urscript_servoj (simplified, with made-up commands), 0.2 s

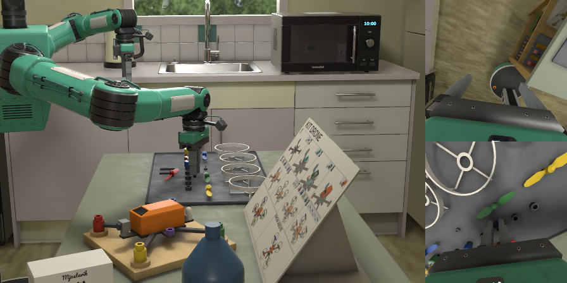R joints 77 60 -88 110 -99 84 87, 536 -315 824, -1 0 -100, -59 -81 0, 12. L joints 108 65 -90 130 106 -97 66, 417 277 1023, 0 0 -100, 0 -100 0, 110. Torso joints 562. Base. Camera 158 -2013 1341, 24 94 -24, 97 -25 -1
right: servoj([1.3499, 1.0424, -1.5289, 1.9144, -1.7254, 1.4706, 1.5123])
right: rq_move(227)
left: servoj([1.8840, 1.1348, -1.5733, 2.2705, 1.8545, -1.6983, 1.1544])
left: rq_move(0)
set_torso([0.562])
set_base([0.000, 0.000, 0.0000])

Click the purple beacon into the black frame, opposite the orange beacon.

right: servoj([1.3816, 1.0523, -1.5046, 1.9296, -1.6912, 1.5152, 1.5122])
right: rq_move(255)
set_base([0.000, 0.000, 0.0003])
